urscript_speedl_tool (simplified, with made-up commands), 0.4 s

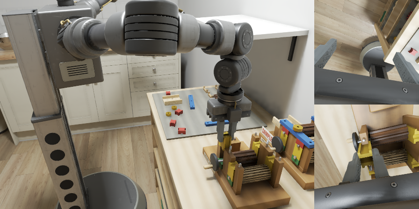R 184 417 578, 0 100 0, 98 0 18, 23. L 19 355 1443, 0 100 0, 32 0 -95, 110. Base. Camera 575, -2 46 89, 100 5 0

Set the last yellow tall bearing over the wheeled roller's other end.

right: speedl(in_tool([0.000, 0.001, 0.059, 0.00, 0.00, 0.00]), a=5)
right: rq_move(255)
left: speedl(in_tool([0.000, 0.000, 0.000, 0.00, 0.00, 0.00]), a=5)
left: rq_move(0)
set_base([0.000, 0.000, 0.000])
